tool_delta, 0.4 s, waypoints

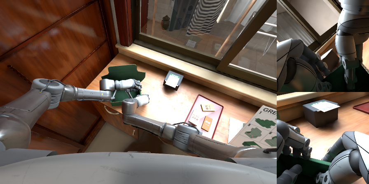R 19 789 454, -15 79 60, 98 5 18, 4, tips 17 38 134, 20 58 134, 6 59 134, -11 59 130. L -2 746 486, 58 79 19, -80 60 -8, 10, tips 16 -38 134, 26 -64 136, 7 -64 136, -11 -63 131. Base. Head 2 58. Camera 816, 0 85 53, 100 0 0

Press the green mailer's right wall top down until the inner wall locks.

R499500501500500500502t500499500i500501500m500501500r500501500 L503517512496500500490t500500501i497520492m499514494r500500500 B500500500
